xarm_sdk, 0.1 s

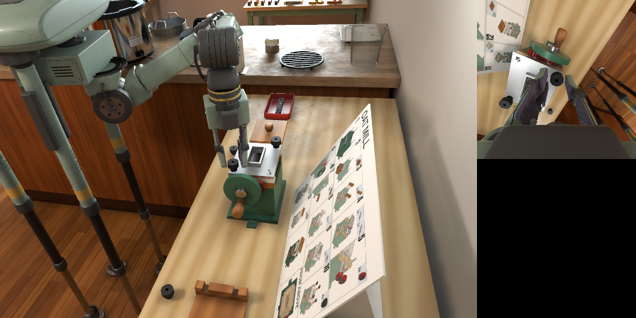R 619 -282 174, 0 0 -100, -96 -29 0, 31. Base. Camera 750 -908 645, -15 79 -60, 99 12 -9
arm.set_servo_cartesian([619.4, -281.6, 174.1, 180.0, 0.0, -73.0])
arm.set_gripper_position(218)
base.move(0.0, 0.0, 0.0)

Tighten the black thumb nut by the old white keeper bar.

arm.set_servo_cartesian([619.5, -282.0, 174.0, 180.0, 0.0, -44.0])
